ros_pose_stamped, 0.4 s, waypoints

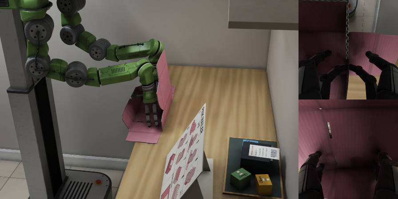R 550 -77 879, 21 -1 -98, 3 100 0, 126, tips 18 -75 146, 18 74 146, -18 74 147, -18 -74 147. L 517 118 901, 0 0 -100, 2 100 0, 85, tips 18 51 147, 18 -50 147, -18 -6 141, -18 8 142. Base. Camera 863 -1796 1931, -17 86 -48, 98 18 -3
right_pose: {position: {x: 0.5499, y: -0.0768, z: 0.8785}, orientation: {x: 0.013, y: 0.995, z: -0.002, w: 0.104}}
right_gripper: {position: 0.1261}
right_thumb: {thumb_x: 0.0182, thumb_y: -0.0746, thumb_z: 0.1463}
right_index: {index_x: 0.0184, index_y: 0.0745, index_z: 0.1461}
right_middle: {middle_x: -0.0184, middle_y: 0.0741, middle_z: 0.1465}
right_ring: {ring_x: -0.0184, ring_y: -0.0742, ring_z: 0.1466}
left_pose: {position: {x: 0.5171, y: 0.1176, z: 0.9007}, orientation: {x: 0.011, y: 1.000, z: -0.001, w: 0.002}}
left_gripper: {position: 0.0851}
left_thumb: {thumb_x: 0.0183, thumb_y: 0.0510, thumb_z: 0.1466}
left_index: {index_x: 0.0184, index_y: -0.0501, index_z: 0.1469}
left_middle: {middle_x: -0.0184, middle_y: -0.0062, middle_z: 0.1411}
left_ring: {ring_x: -0.0184, ring_y: 0.0077, ring_z: 0.1419}
base: {forward: 0.0000, left: 0.0000, turn_left: 0.000}

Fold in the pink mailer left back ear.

right_pose: {position: {x: 0.5476, y: -0.0785, z: 0.8647}, orientation: {x: 0.008, y: 0.995, z: 0.000, w: 0.103}}
right_gripper: {position: 0.1181}
right_thumb: {thumb_x: 0.0183, thumb_y: -0.0687, thumb_z: 0.1491}
right_index: {index_x: 0.0184, index_y: 0.0630, index_z: 0.1499}
right_middle: {middle_x: -0.0184, middle_y: 0.0737, middle_z: 0.1473}
right_ring: {ring_x: -0.0184, ring_y: -0.0737, ring_z: 0.1472}
left_pose: {position: {x: 0.5180, y: 0.1174, z: 0.8997}, orientation: {x: 0.011, y: 1.000, z: -0.001, w: 0.000}}
left_gripper: {position: 0.0277}
left_thumb: {thumb_x: 0.0183, thumb_y: 0.0133, thumb_z: 0.1442}
left_index: {index_x: 0.0184, index_y: -0.0244, index_z: 0.1452}
left_middle: {middle_x: -0.0184, middle_y: 0.0060, middle_z: 0.1348}
left_ring: {ring_x: -0.0184, ring_y: -0.0048, ring_z: 0.1361}
base: {forward: -0.0002, left: 0.0000, turn_left: 0.000}
